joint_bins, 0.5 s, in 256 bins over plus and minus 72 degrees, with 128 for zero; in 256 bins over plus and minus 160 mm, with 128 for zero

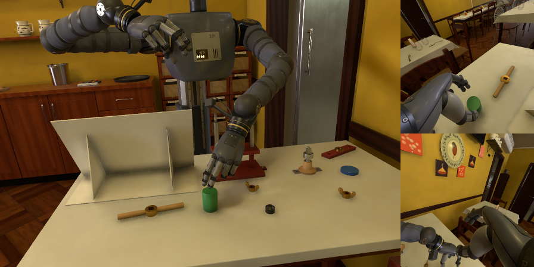R joints 103 81 -90 117 -83 37 -147, 526 -248 435, 20 54 -82, 93 15 33, 59, tips 15 10 124, 24 84 125, 6 84 125, -10 40 66, -22 39 60. L joints 68 -5 -91 50 80 -35 23, 578 -200 104, -23 -30 -92, -79 61 0, 55, tips 15 -12 124, 24 -82 125, 6 -82 125, -10 -40 66, -21 -39 59. Torso joints 740. Camera 1201 -457 465, -89 33 -33, 37 93 -6

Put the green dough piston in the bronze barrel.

128 128 128 128 128 128 128 157 128 128 128 128 128 128 128 128 128 128 128 128 128 128 128 120 122 130 115 130 132 116 126 128 125 128 128 132 128 128 131 128 128 128 128 128 128 128 128
